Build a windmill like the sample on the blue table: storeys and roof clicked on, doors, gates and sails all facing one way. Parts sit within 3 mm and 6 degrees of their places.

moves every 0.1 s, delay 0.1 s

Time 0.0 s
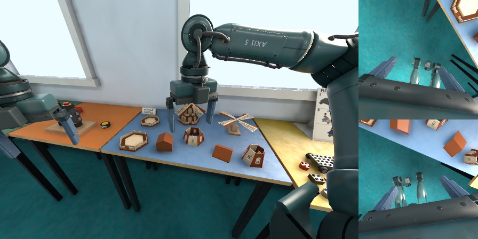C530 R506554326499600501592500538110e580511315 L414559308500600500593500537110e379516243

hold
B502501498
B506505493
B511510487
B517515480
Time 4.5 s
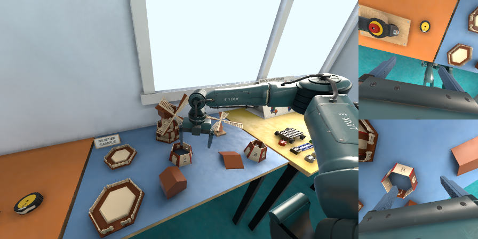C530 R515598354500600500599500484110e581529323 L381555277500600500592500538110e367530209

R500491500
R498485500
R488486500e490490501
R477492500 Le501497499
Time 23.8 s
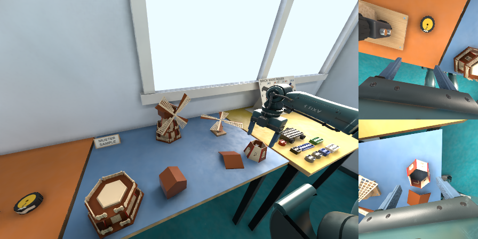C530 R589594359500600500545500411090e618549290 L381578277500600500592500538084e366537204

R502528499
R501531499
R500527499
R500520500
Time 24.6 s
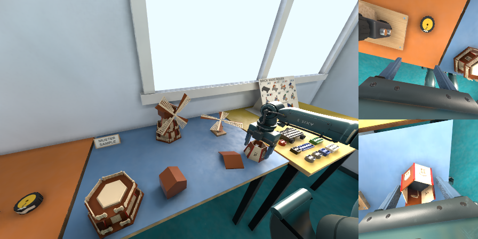C530 R590610359500600500545500411090e618550290 L381578277500600500592500538084e366537204

hold
hold
hold
hold
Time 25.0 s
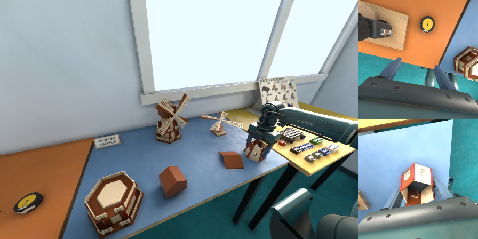C530 R590610359500600500545500411071e618550290 L381578277500600500592500538084e366537204

hold
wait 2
R500489501
R498477500
R491467497500497500500
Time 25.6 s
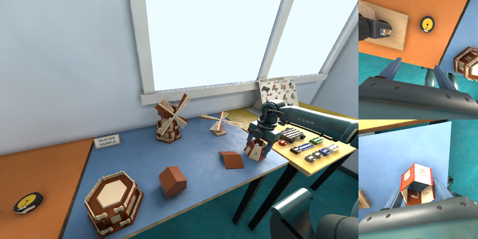C530 R589606359500600500545500411071e618550289 L381578277500600500592500538084e366537204

R483465493500493500500
R469473488500487500500
R457485484500482500500
R451492482500480500500
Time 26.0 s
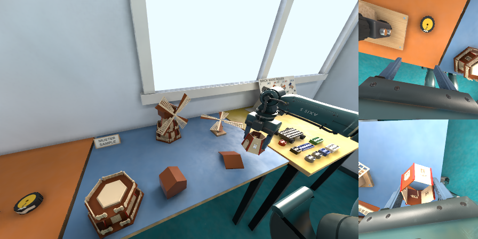C530 R577594354501600501560500420071e617548291 L381578277500600500592500538084e366537204

R450494481499480501500
R451495481499480501500
R450495481500480501500
R450494480500480501500
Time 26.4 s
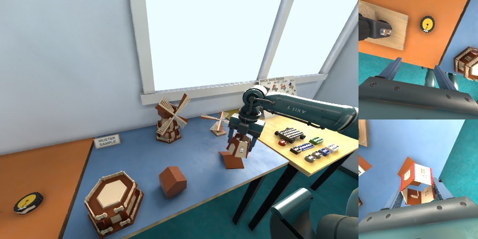C530 R555592346501600500581500442071e613543298 L381578277500600500592500538084e366537204

R450494480500480500500
R451494481500480500500e476479525
R451495481499480501500e473479525
R451494482499480501500e469479525
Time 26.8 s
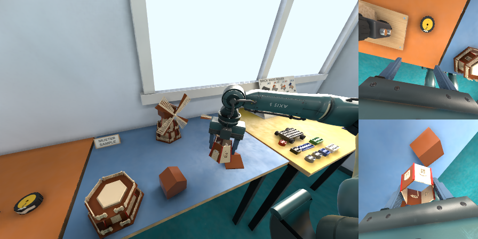C530 R533589337501600500595500469071e603535309 L381578277500600500592500538084e366537204

R450495482500480500500e466479525
R450494481500480500500
R451494481500480501500
R451494482500480501500
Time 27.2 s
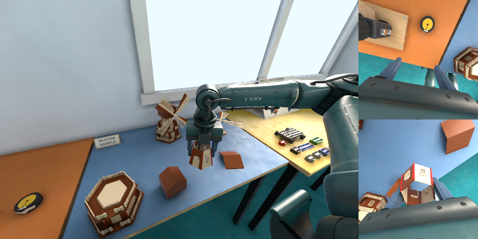C530 R512587329501600501600499500071e586527320 L381578277500600500592500538084e366537204

R451494482500480501500e453486517
R450494482500480500500e451486514
R451494481500480500500e450490511
R451495481500480501500e450493508
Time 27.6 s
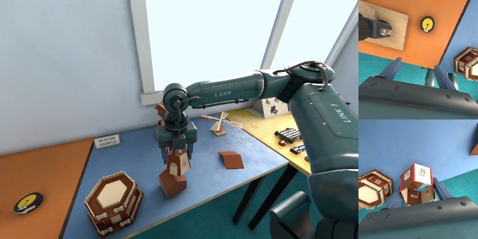C530 R490584321501600501596499530071e564521326 L381578277500600500592500538084e366537204

R450495481499480501500e450494504
R450494482500480501500
R451494482500480500500
R451494481500480500500
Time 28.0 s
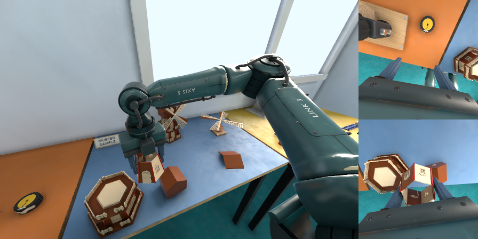C530 R468582312501600500582499557071e541519327 L381578277500600500592500538084e366537204

R451495481500480501500
R455497483500481501500e455501489
R461500486500484501500
R475507491500490501500
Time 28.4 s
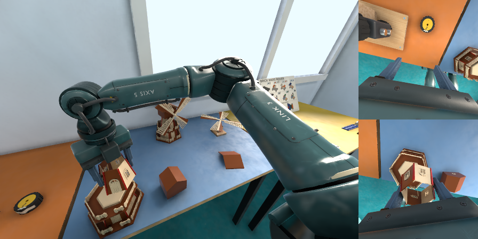C530 R449581305500600500563500578071e521521323 L381578277500600500592500538084e366537204

R490513496500496500500
R498510499
R500504500
hold
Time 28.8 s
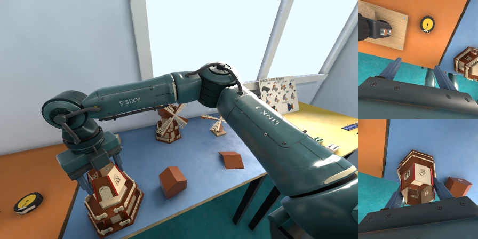C530 R446584304500600500560500580071e518523322 L381578277500600500592500538084e366537204

hold
R500507500
R500513499
R500514499
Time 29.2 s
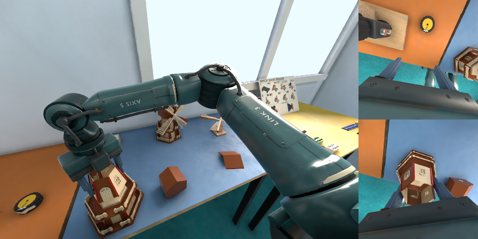C530 R446587303500600500560500580071e518524323 L381578277500600500592500538084e366537204

R500512499
R500511499
R500510500
R500508500
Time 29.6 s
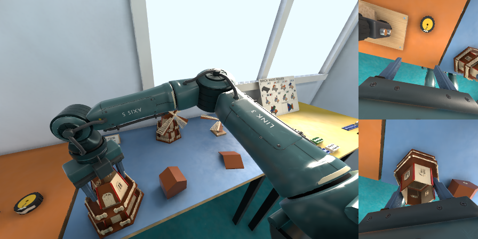C530 R446592303500600500560500580071e517527323 L381578277500600500592500538084e366537204

R500508500
R501510500
R502513500500500499500
R502518501499500498500
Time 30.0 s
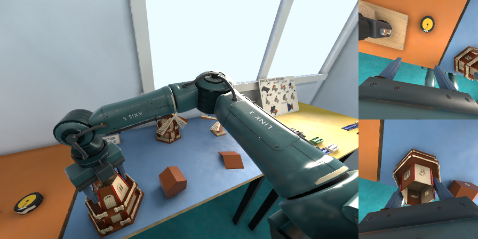C530 R446594304500600501560499580071e517528324 L381578277500600500592500538084e366537205

R503523501
hold
hold
R503523500
hold
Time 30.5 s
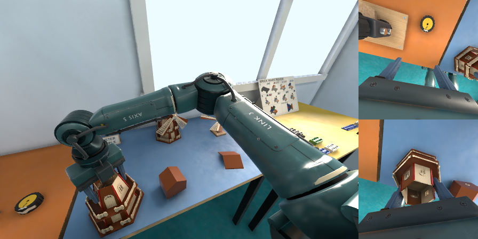C530 R445594304500600501560499580071e517528324 L381578277500600500592500538084e366537205

R503522501
R502516501
R501510501499500499500
R501505501500500500500
R500501501500500500519
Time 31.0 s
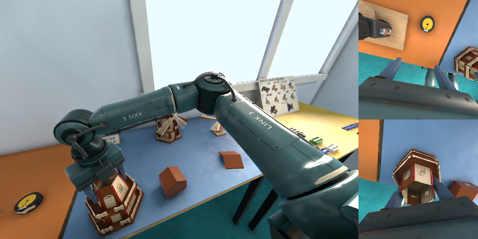C530 R446594303500600501560499580071e517528324 L381578277500600500592500538084e366537205

R500500501500500500500
hold
L500500500
R500498500
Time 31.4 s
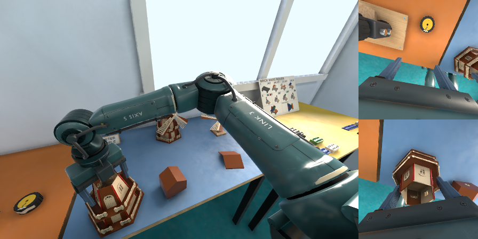C530 R446594304500600501560499580090e517528324 L381578277500600500592500538084e366537204

R500489500e502491498
R500478500
R500466500
R502459501500501500505
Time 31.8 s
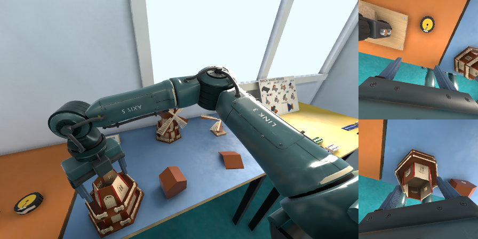C530 R446585303500600501560499580090e518523322 L381578277500600500592500538084e366537204

R515465505500504500500
R531478510500508500500
R542493514500510500500e543492510
R547503515499511500500e548497510
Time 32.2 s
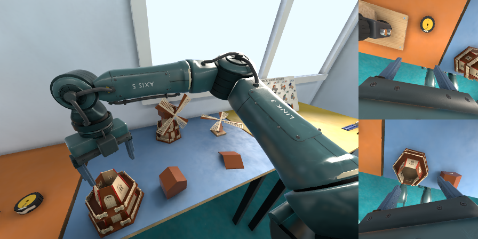C530 R458575307499600501568499573095e531518324 L381578277500600500592500538084e366537204

R549509516499512500500e550503509
R550510516499512500500e551505506
R549510516500512499500
R546512515500512499500
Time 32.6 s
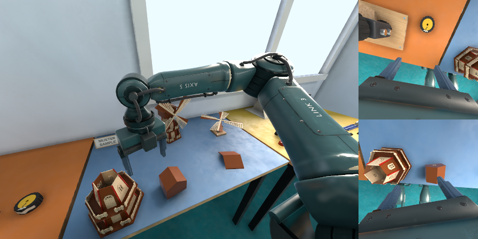C530 R479579314499600501580500560095e553519327 L381578277500600500592500538084e366537204

R537519512500509499500
R527525509499506500500
R514525505
R504519501500501500500
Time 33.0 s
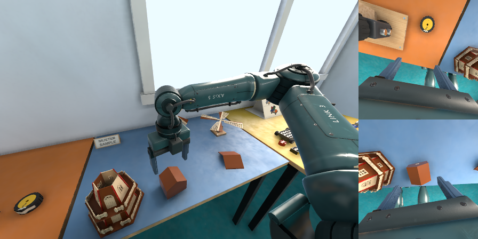C530 R491588318499600500586501551095e566525327 L381578277500600500592500538084e366537204

R500511500
hold
hold
hold
R500508499500500499500
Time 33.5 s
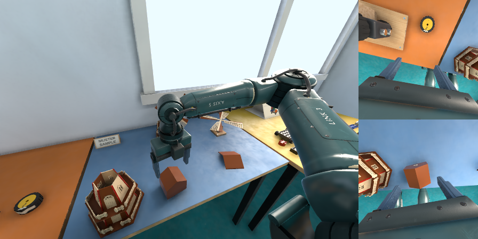C530 R491591318499600500586501551095e566527328 L381578277500600500592500538084e366537204

R500517498e496503502
R500524498
R501527499
R501528500
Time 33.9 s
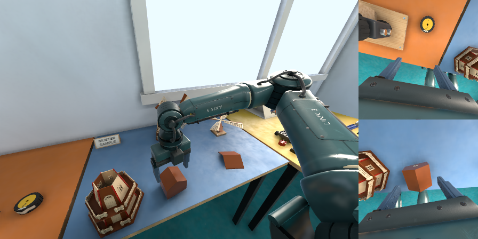C530 R491598318500600500586500551095e564530329 L381578277500600500592500538084e366537204

R500527500
R500522500
R500515500
R500508500
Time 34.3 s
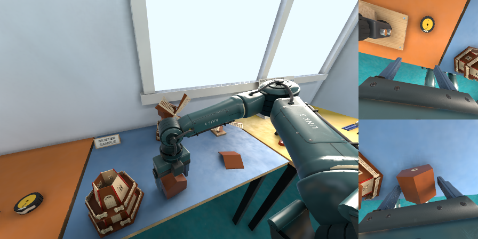C530 R491609318500600500586500551095e563535330 L381578277500600500592500538084e366537204

hold
hold
R500500500500500500471
hold
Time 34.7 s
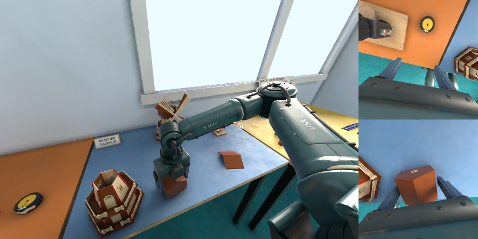C530 R491610318500600500586500551094e562535331 L381578277500600500592500538084e366537204

hold
hold
hold
hold
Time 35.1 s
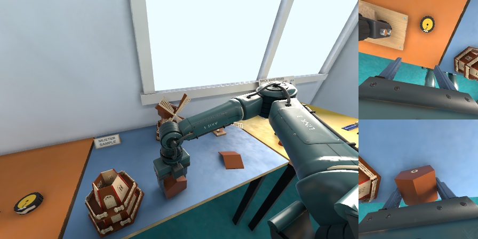C530 R491610318500600500586500551077e562535331 L381578277500600500592500538084e366537204

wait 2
R500489500
R500477500e502485496
R500464500500501500500
R498457499500504500500
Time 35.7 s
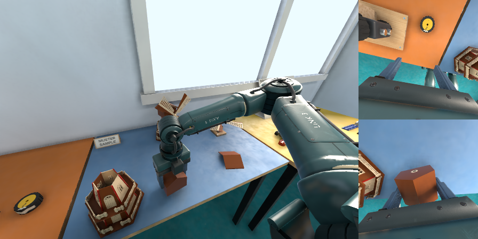C530 R491601318500600500586500550077e564530329 L381578277500600500592500538084e366537204

R493457497500514500500
R489462495500525500500
R486472493500531500500
R485480492500533500500e484481495
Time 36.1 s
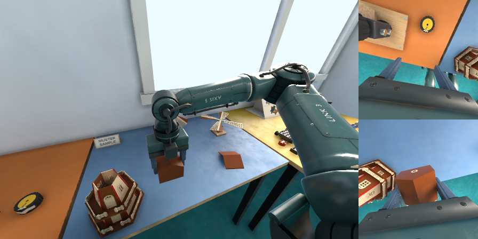C530 R487585316500600500598500520077e561522327 L381578277500600500592500538084e366537204

R485486493500533499500e483481495
R485489493500534500500e484484495
R485491492500534500500e484487495
R485493493500533500500e484487494
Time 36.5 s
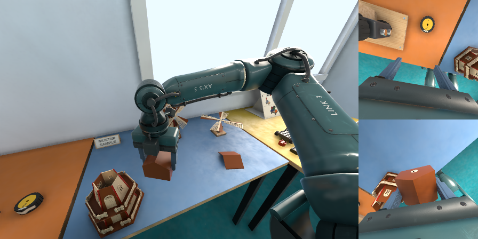C530 R481580312500600500595500470077e554515325 L381578277500600500592500538084e366537204

R485493493500533500500
R485493493501534500500
R485494492501534500500
R485493492500534501500
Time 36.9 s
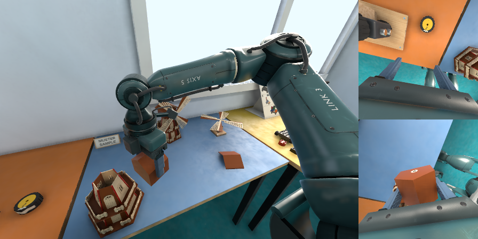C530 R474577309501600500569500427077e547509322 L381578277500600500592500538084e366537204

R485493493500533501500e485485489
R485493493500533500500
R485493492500534500500
R485494492500534500500
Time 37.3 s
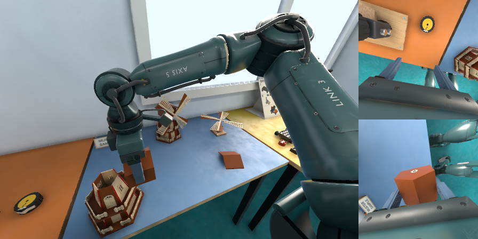C530 R467574306500600500525500403077e540503317 L381578277500600500592500538084e366537204

R485493492500533500500
R485493493500533500500
R485493493501534500500e485486483
R485494493500534500500e484485482
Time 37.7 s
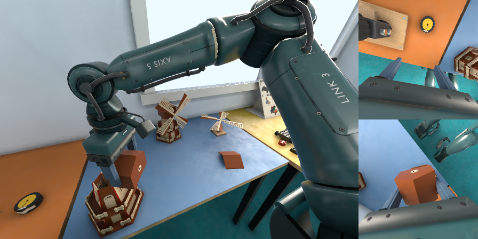C530 R461571302500600500475500403077e533497311 L381578277500600500592500538084e366537204

R485493492500533500500
R485493493500533500500
R485494493501534500500
R486495493500534500500
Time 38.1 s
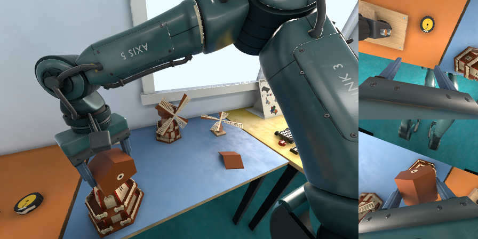C530 R454568299500600500431500428077e526493304 L381578277500600500592500538084e366537204

R486496493500531500500
R488499494500527500500
R492507496500517500500
R497512498500508500500
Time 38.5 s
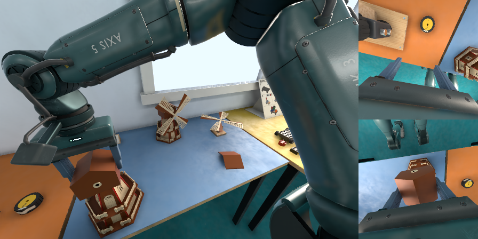C530 R449569297500600500409500459077e521491298 L381578277500600500592500538084e366537204

R499509499
hold
R500500500
hold
R500500502
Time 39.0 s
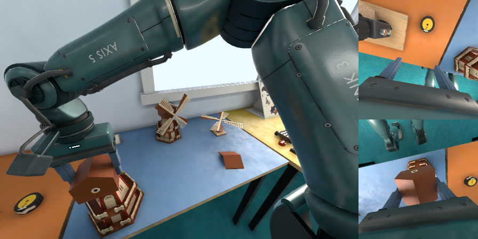C530 R449571296500600500408500461077e520491298 L381578277500600500592500538084e366537204

R496503509
R492507516
R491508518
R492507516
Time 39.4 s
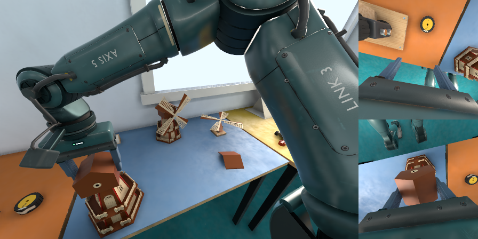C530 R446573302500600499408500461077e518495301 L381578277500600500592500538084e366537204

R495507510
R498509503
R500509500
R501508500
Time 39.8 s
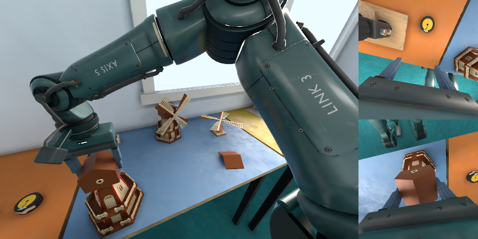C530 R445577304500600500408500461077e516497302 L381578277500600500592500538084e366537204

R501510500e497501498
R501512500500500499500
R502517500499500498500
R503521500
